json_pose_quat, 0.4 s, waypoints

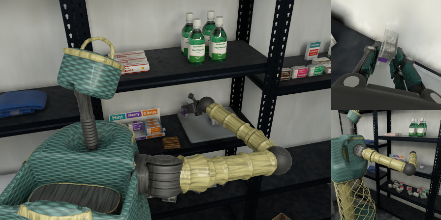R 872 -257 94, 70 46 -55, 56 -83 2, 32. Base. Camera -702 -350 1046, 85 12 -52, 13 -99 -3
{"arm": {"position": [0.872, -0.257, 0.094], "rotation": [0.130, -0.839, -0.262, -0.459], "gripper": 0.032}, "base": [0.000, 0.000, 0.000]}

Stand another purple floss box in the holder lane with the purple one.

{"arm": {"position": [0.874, -0.202, 0.105], "rotation": [0.188, -0.856, -0.395, -0.277], "gripper": 0.028}}
